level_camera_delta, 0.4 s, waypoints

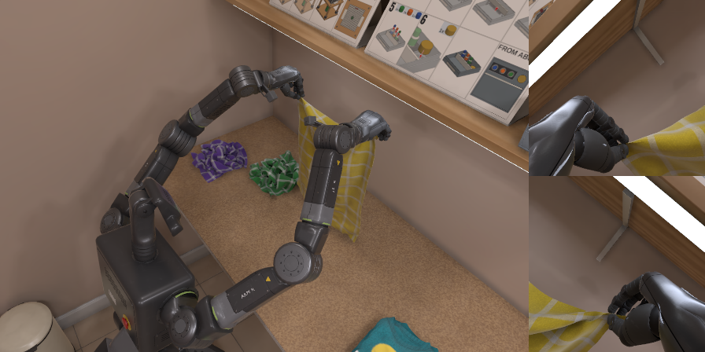R 283 712 962, 42 82 39, 60 -57 56, 0, tips 17 44 122, 22 59 125, 4 58 125, -12 54 122, -28 56 109. L 99 711 1197, 48 82 32, -69 57 -45, 0, tips 15 -36 124, 22 -48 125, 4 -46 125, -13 -47 122, -27 -49 109. Base. Camera 1239, -1 66 75, 100 2 0

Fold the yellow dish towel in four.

R496500504500500500500t500510496i499491497m500497498r500502500l500500500 L496500504500500500500t501481493i498509496m501504498r500500500 B500476500
